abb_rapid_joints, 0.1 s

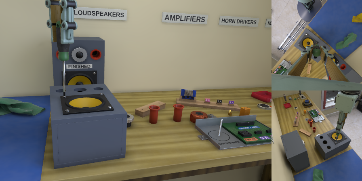R joints 35 17 125 0 38 20, 488 -321 311, 0 0 -100, 82 57 0, 31. Torso joints 157. Camera -162 -335 369, 91 -27 -31, -27 -96 5
MoveAbsJ [35.0,17.3,124.7,-0.1,38.1,20.4], vmax, fine, tool0;
g_MoveTo 30.9;
Set_torso [157.1];

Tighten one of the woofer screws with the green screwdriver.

MoveAbsJ [35.1,17.8,125.1,0.0,37.3,21.0], vmax, fine, tool0;
g_MoveTo 26.0;
